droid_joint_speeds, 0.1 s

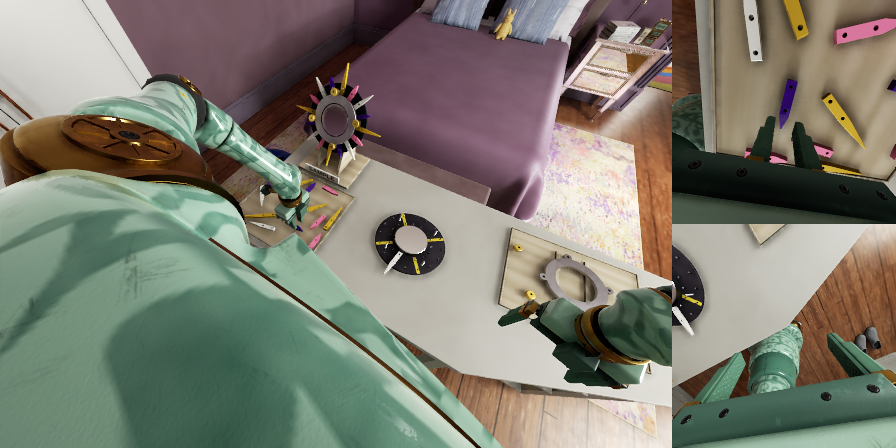R joints 78 40 -97 114 -136 95 -133, 382 -154 257, 0 0 -100, 0 -100 0, 110. L joints 56 69 -113 86 84 -39 -37, 284 478 51, -1 0 -100, 97 25 0, 24. Torso joints 449. Base. Head 48 57. Camera 80 52 738, 36 40 -84, 74 -67 0

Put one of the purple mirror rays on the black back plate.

[0.00, 0.00, 0.00, 0.00, 0.00, 0.00, 0.00, 0.00, -0.11, -0.10, 0.00, -0.17, 0.04, 0.14, -0.11, 0.78, 0.000, 0.000, 0.000, 0.00, 0.00, 0.00]
